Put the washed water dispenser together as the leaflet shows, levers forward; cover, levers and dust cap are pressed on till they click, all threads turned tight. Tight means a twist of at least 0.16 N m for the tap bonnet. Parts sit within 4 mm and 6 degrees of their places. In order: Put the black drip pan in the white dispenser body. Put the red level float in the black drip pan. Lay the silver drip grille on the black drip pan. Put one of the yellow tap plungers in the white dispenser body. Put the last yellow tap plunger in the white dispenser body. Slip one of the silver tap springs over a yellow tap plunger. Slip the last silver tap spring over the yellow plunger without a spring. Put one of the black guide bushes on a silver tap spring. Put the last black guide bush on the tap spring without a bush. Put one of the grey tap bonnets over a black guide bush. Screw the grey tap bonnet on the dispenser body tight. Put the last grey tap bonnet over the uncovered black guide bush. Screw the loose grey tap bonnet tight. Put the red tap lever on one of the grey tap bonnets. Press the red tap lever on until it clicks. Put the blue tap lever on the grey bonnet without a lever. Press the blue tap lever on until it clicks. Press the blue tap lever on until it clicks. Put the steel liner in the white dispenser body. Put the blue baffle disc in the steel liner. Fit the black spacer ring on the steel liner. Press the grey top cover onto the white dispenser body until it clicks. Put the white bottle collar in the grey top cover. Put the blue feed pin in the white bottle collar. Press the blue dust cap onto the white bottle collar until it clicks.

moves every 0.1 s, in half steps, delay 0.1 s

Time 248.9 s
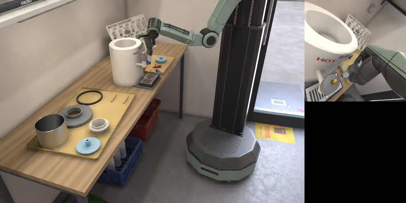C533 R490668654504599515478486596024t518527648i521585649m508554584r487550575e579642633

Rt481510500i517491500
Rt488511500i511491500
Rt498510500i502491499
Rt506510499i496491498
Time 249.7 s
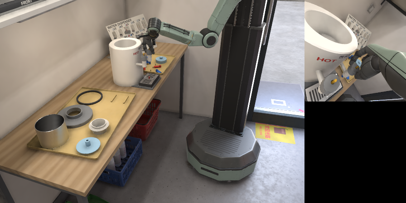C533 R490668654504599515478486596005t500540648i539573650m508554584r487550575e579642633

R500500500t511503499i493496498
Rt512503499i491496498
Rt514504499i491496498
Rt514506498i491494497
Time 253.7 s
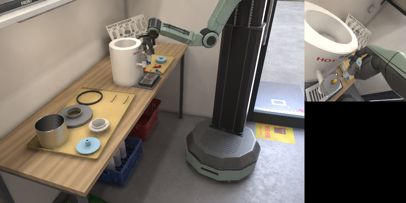C533 R490668654504599515478486596006t501538649i538574650m508554584r487550575e579642633

Rt513504499i492496498
Rt514504498i491495497
Rt513506498i491494497
Rt513507498i493493497
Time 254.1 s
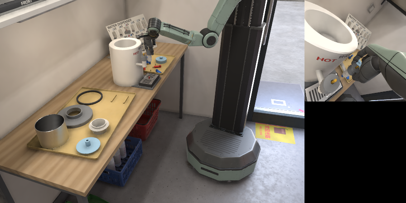C533 R490669654504599515477486596015t509533648i529580650m508554584r487550575e579642633

Ri495492498
Rt505498500i498502500
Rt503496500i500505500
Rt500496500i502504500
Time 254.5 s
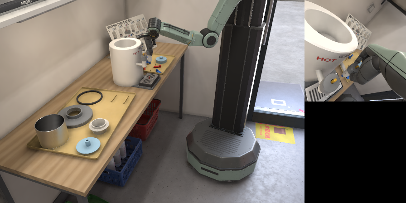C533 R490669654504599515477486596018t517530648i521582649m508554584r487550575e579642633

Rt492499500i508501500
Rt484504500i515496500
Rt481510500i517491500
Rt487511500i512490500
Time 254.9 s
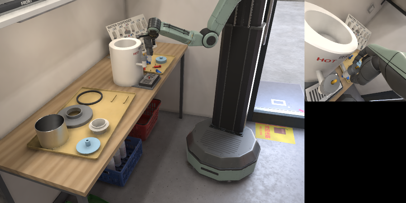C533 R490668654504599515478486596023t510527648i530584650m508554584r487550575e579642633

Rt496510500i504491499
Rt504510500i497491499
Rt508510499i494491498
Rt509506500i495493498
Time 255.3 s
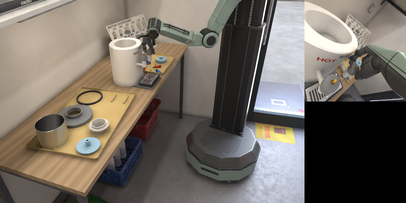C533 R490668654504599515478486596006t498538649i541573649m508554584r487550575e579642633

Rt509504500i495494498
Rt510503500i494495498
Rt511503499i492496498
Rt512503499i491496498
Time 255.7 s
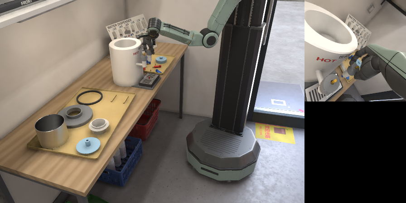C533 R490668654504599515478486596007t502538649i538574650m508554584r487550575e579642633

Rt514504498i491496497
R500500500t514506498i491494497
Rt513507498i492493497
Rt511508499i494492498
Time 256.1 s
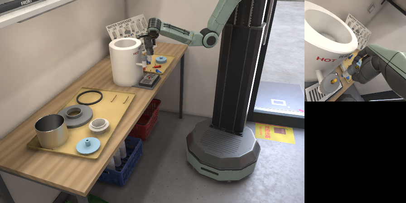C533 R490669654504599515477486596016t511532648i527580650m508554584r487550575e579642633

Rt506499500i497501500
Rt504496500i499504500
Rt502496500i500504500
Rt496498500i505503500
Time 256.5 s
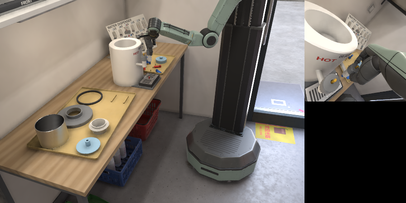C533 R490668654504599515477486596021t518528648i521583650m508554584r487550575e579642633

Rt487502500i513498500
Rt481508500i518493500
Rt483511500i516490500
Rt492510500i507491499
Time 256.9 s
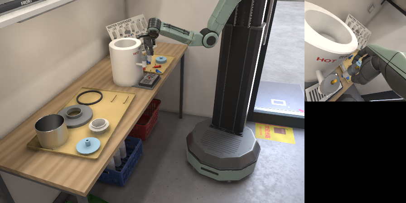C533 R490668654504599515478486596020t506529649i535583650m508554584r487550575e579642633

Rt502510500i499491499
Rt507510499i494490498
Rt509506500i494493499
hold
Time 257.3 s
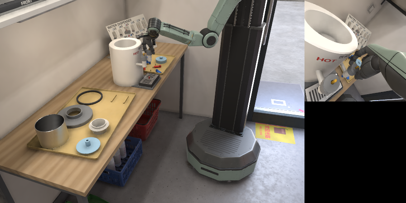C533 R490668654504599515478486596004t499539649i540572649m508554584r487550575e579642633

Rt509504500i494495498
Rt510504499i493496497
Rt512504499i492496497
Rt513504499i491496498
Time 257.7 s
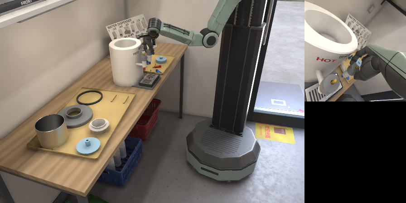C533 R490668654504599515478486596009t502537648i536576650m508554584r487550575e579642633

Rt514505499i491495498
Rt514506499i492493498
Rt513508498i494492498
Rt507499499i495500499
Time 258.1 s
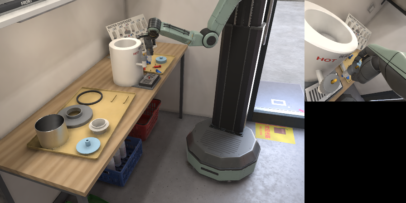C533 R490669654504599515477486596017t512531649i525581650m508554584r487550575e579642633

Rt505498499i498502499
R498500500t503496500i500504500
Rt499498500i503503500
Rt490500500i509501500
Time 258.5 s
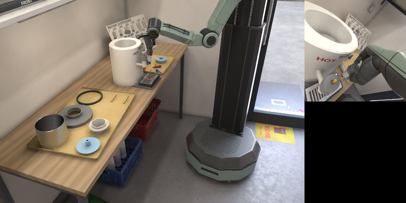C533 R490669654504599515478486596022t519527648i521584649m508554584r487550575e579642633

Rt483505500i516495500
Rt481510500i517491500
Rt489511500i511490500
Rt498510500i502491499
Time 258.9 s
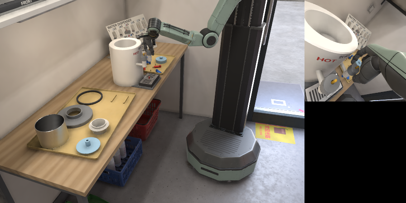C533 R490669654504599515478486596017t502531649i538580650m508554584r487550575e579642633

Rt506510500i496491499
Rt508509500i494491498
Rt509505500i495494498
Ri495495498
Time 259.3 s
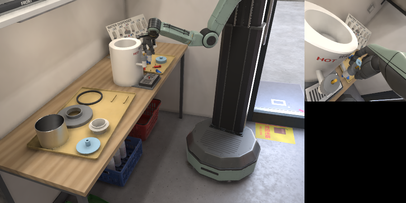C533 R490669654504599515478486596004t500540649i540573650m508554584r487550575e579642633

Rt510504500i494495498
Rt511503499i492496498
Rt513503499i492496498
Rt513504498i491495497
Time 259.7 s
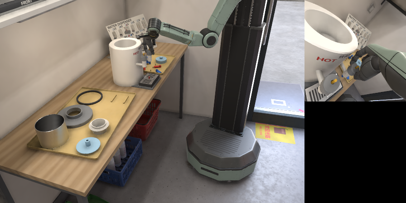C533 R490669654504599515478486596009t503536649i536576650m508554584r487550575e579642633

Rt514506498i492494497
Rt513507498i493493497
Ri495492498
Rt505498500i497501499
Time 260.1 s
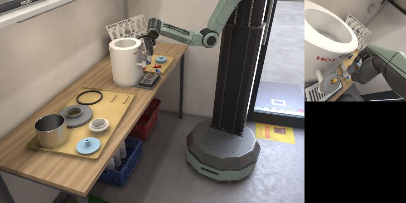C533 R490669654504599515477486596017t513531648i525581650m508554584r487550575e579642633

Rt502496500i499504500
Rt501496500i501504500
Rt495499500i507502500
Rt487503500i513497500
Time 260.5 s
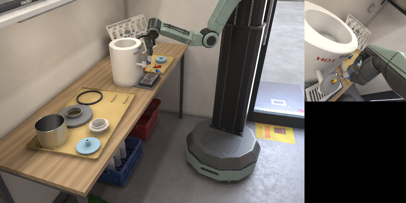C533 R490669654504599515478486596022t517528648i522584649m508554584r487550575e579642633

Rt483508500i517492500
Rt486510500i513490500
Rt495510500i505491499
Rt503510500i497491499
